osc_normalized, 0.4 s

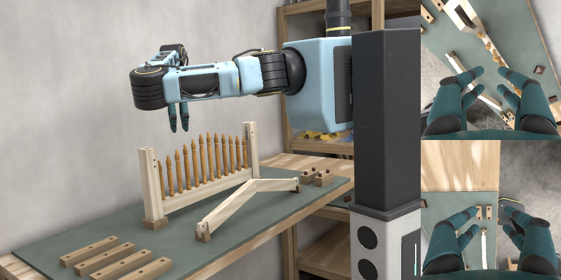R 372 -370 313, 0 0 -100, -97 -26 0, 43, tips 19 -30 131, 19 30 131, -19 30 131, -19 -30 131. L 433 299 309, 1 0 -100, 93 -36 1, 22, tips 19 19 131, 19 -19 131, -19 -20 131, -19 19 131. Base. Camera -686 858 485, 84 -50 -18, -52 -85 -8

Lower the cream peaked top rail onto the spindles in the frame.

[0.000, 0.000, 0.000, 0.000, 0.000, 0.000, 0.21, 0.000, 0.000, 0.000, 0.000, 0.000, 0.000, 0.000, 0.000, 0.000, 0.000, 0.000, 0.000, -0.035, -0.019, 0.016, -0.003, 0.003, 0.082, 0.60, 0.000, 0.000, 0.000, 0.000, 0.000, 0.000, 0.000, 0.000, 0.000, 0.000, 0.000, 0.000, 0.000, 0.000, 0.000]
